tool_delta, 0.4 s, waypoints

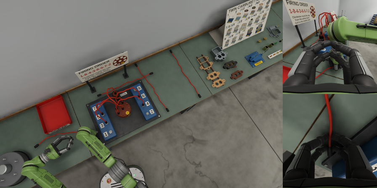R -323 1339 109, 1 100 0, 35 0 94, 6, tips 19 -10 147, 18 12 147, -18 14 147, -18 -15 147. L -413 1112 79, 74 17 65, 66 0 -75, 0, tips 18 8 145, 18 -5 146, -18 -7 145, -18 6 146. Base. Camera 1354, 3 95 32, 100 -3 0

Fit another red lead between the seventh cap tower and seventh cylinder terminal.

R499500503500500500494t500508500i500493500m500500500r500499500 L500500500500498500501t500499500i500503500m500503499r500497499 B500500500
